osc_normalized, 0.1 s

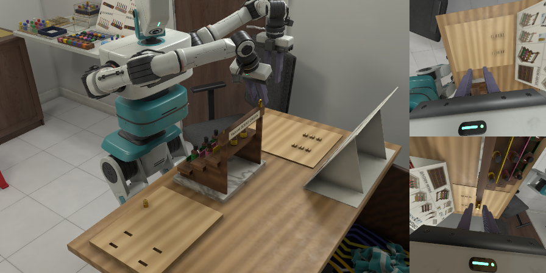R 486 105 283, -4 46 -89, -100 -8 0, 28. L 413 290 281, 0 0 -100, 100 8 0, 32. Base. Camera 1242 -1005 922, -58 64 -51, 75 66 -3

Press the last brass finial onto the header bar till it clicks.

[-0.006, -0.016, 0.056, 0.000, 0.000, 0.000, 0.50, 0.000, 0.000, 0.000, 0.000, 0.000, 0.000, 0.50, 0.000, 0.000, 0.000]
